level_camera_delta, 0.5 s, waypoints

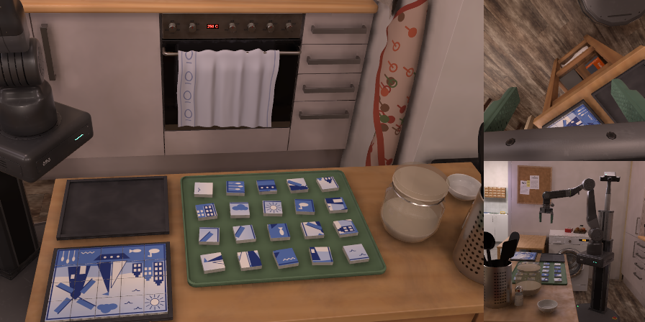R -504 566 789, 0 100 0, 44 -1 90, 110. Base. Camera 825, 3 60 80, 100 -6 0

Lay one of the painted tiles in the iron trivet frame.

R505499503500500500500 B583589504
